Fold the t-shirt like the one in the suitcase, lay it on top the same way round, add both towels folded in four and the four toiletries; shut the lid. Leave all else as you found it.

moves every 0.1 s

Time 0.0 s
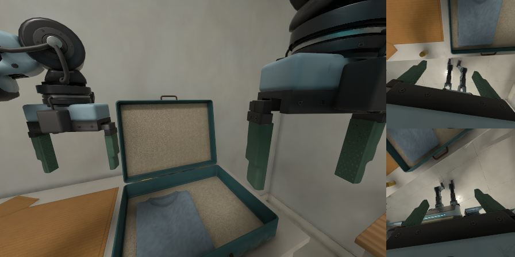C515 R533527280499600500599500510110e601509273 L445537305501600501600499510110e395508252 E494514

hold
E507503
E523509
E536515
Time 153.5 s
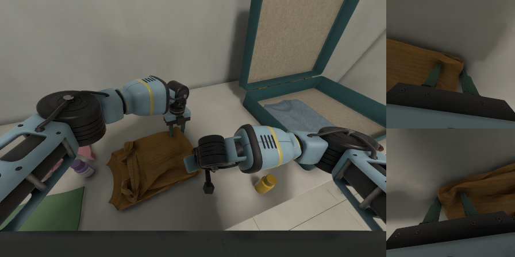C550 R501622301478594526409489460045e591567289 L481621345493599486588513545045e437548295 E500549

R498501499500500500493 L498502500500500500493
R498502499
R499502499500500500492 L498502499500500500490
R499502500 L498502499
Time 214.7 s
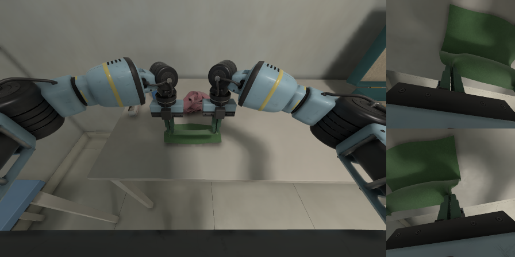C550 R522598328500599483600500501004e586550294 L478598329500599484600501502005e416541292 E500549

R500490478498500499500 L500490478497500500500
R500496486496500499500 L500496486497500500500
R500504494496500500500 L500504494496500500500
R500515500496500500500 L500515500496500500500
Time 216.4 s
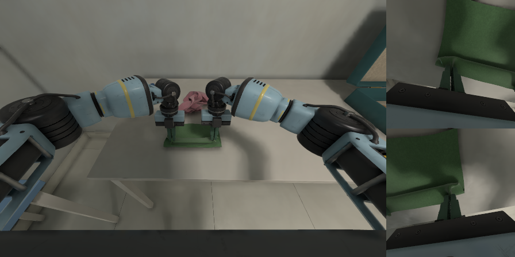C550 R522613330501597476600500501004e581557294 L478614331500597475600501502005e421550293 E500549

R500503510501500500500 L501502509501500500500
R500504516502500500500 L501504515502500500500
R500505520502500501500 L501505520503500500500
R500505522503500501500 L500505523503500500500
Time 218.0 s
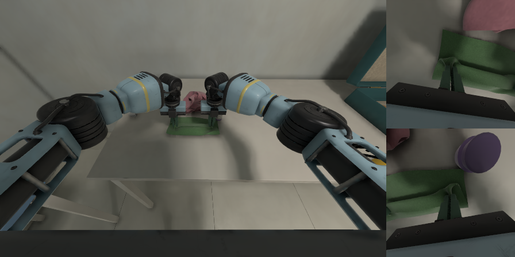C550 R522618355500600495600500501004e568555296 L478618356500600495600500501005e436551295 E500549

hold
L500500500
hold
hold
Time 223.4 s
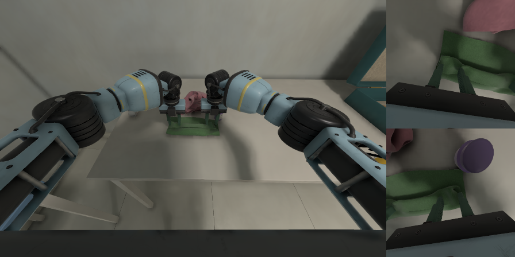C550 R522615355500600496600500501035e568554296 L478615356500600496600500501036e435550295 E500549

R502479500503500500500 L497480501503500499500
R503478498503500500500 L495480499503500500500
R504479496504500499500 L493481496504500500500
R505480492505500499500 L491483493505500500500e475485498
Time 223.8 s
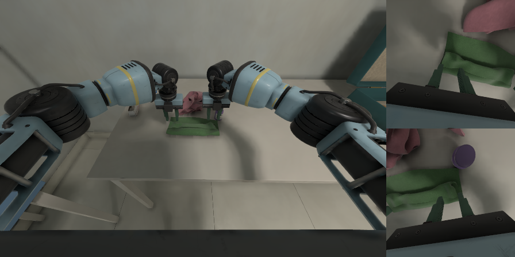C550 R523606354500600501600500501035e574550296 L475607355500600502600500501036e428545295 E500549

R507481488505500500500 L489483490505500500500
R508481485504500500500 L487484486504500500500
R509484483504500500500 L486486484504500500500
R508487484503500500500 L488490485503500500500
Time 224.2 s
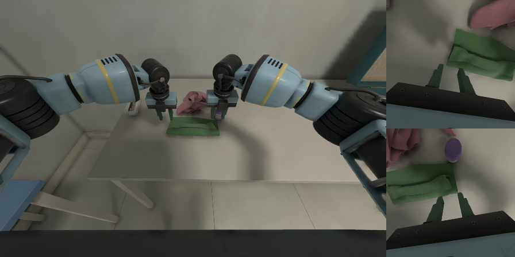C550 R527598347500600509600500501035e585547294 L470600349500600509600500501036e415540292 E500549

R506491488502500500500 L491494488502500500500
R503495493501500500500 L495498493
hold
L500500500
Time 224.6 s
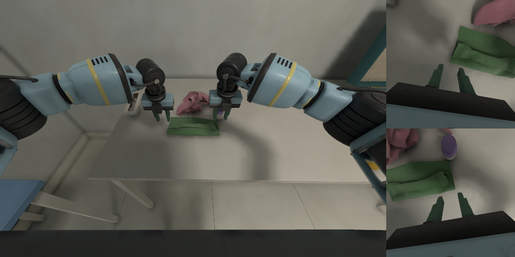C550 R528596345500599510600500501035e590546293 L468599346500600510600500501036e410538290 E500549

hold
R500500500
R502499499499503501500 L499498499500497499500
R504498497499508501500 L498497498499492499500
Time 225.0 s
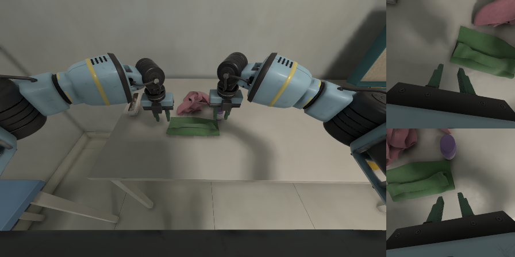C550 R529596345500600509600501498035e590546293 L468599346501600510600499505036e410538290 E500549

R505498495498513502500 L496497496498488498500
R506497495497515503503 L496496495497485497500
R507497495497517503500 L496496495497483497500
R506497495497517503500 L498497495497482497503
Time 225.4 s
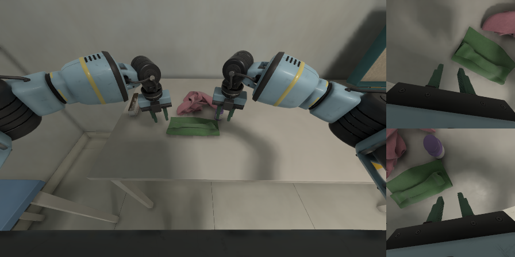C550 R531595343498600506597503478035e593546292 L466597344503600506597496524036e408538289 E500549

R505498495497517503500 L498498495497482498500
R504498496497517503504 L498499495497483498500
R503499497497517503500 L499499496497483497500
R502499497497517503500 L499499497497483497500
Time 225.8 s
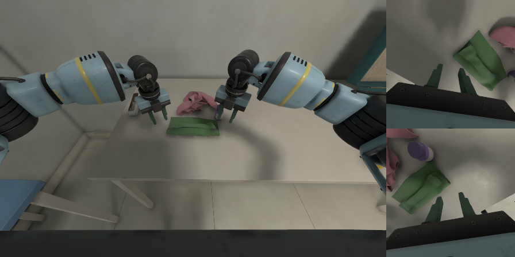C550 R533594341494600502588506454039e596547291 L466597342505600503587494549039e406538289 E500549

R501500497497518502500 L500500498497483497500
R501500498497518502500 L500500499497483497500
R500500499497517503500 L500500499497483497500
R500501500498517503500 L501500499497483497500
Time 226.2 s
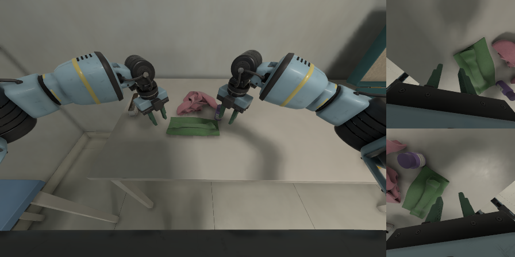C550 R533594340490599500571507430039e597548290 L466596342510600500569493572039e405539288 E500549

R499502500498517503500 L502502500497483497500e498499499
R498504501497517503500e502501499 L503504500497483497500
R497507501497517503500 L503506500497483497500
R495508502497517503500 L504507501497483497500
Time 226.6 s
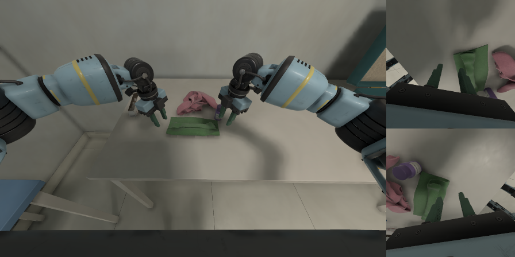C550 R532596340485599499550506414039e598549290 L467598342515599499548494587039e404540288 E500549

R495511502497517504500 L505509501497483497500
R494513503497517504500 L507510502498483497500
R494514504497517503500 L507512502498483497500
R492515504497517503500 L507513502497483496500
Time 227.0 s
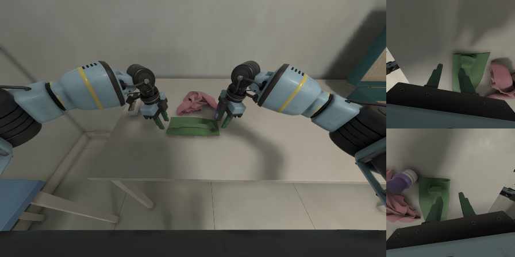C550 R529602342480598498526504404039e597553290 L470603343520598499524496597039e405543288 E500549

R492517504497517503500 L508513503497483496500
R492517505498516503500 L508513504497483497500
R493514504498513502500 L507512503498486498500
R494510503499510502500 L505509502499490498500
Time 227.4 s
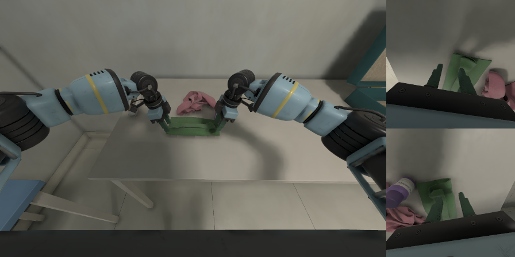C550 R526608343476597499504500400039e595557290 L473608344524597500501499600039e406546289 E500549

R497506502499505501500 L503505501
hold
R500499500500500500500 L500500500500500500500
hold
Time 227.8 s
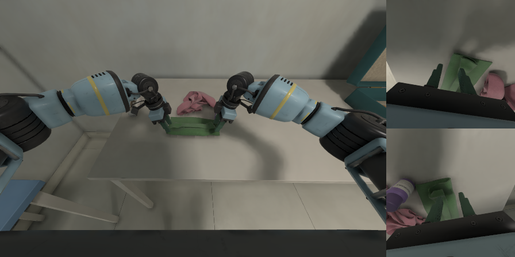C550 R526609344475597499502500400039e594558290 L473609344525597501499500600039e406547289 E500549

R500500500
R501504498502500500500 L501504499501500500500
R502508495503501500495 L501508498502500500495
R503514494504501500500 L501514497504500500500
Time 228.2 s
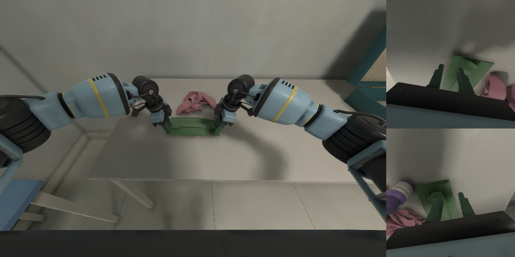C550 R526611342475597503501503400033e596559289 L473611344525597503499498600034e406548288 E500549

R502517494505501500494 L501517497505499500500
R502520496504501500500 L501519498504499500500
R501519499503500500500 L500518500
R501517501 L500515501501500500500
